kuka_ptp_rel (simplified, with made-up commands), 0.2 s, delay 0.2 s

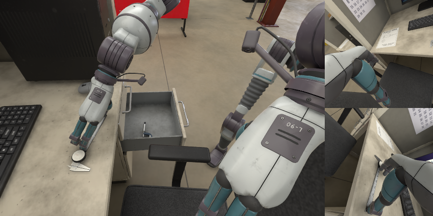R joints 33 55 -29 100 31 -45 4, 696 -437 331, 20 -30 -93, 90 43 6, 115, tips 22 -14 150, 30 127 152, 6 116 155. L joints 56 16 -45 112 10 -100 48, 678 -27 503, 0 0 -100, -100 0 0, 119, tips 21 13 152, 30 -130 154, 6 -130 154. Torso joints 500. Camera 823 -57 782, -56 -42 -71, -63 77 4

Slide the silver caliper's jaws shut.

R: PTP_REL {A1 0.05, A2 0.21, A3 0.07, A4 0.14, A5 0.29, A6 -0.10, A7 -0.06}
R: GRIP(114.5)
R: SET_thumb({thumb_x -1.8, thumb_y 5.7, thumb_z 2.2})
R: SET_index({index_x 0.5, index_y -4.5, index_z 1.8})
L: PTP_REL {A1 0.02, A2 -0.03, A3 -0.02, A4 -0.09, A5 -0.01, A6 0.03, A7 -0.01}
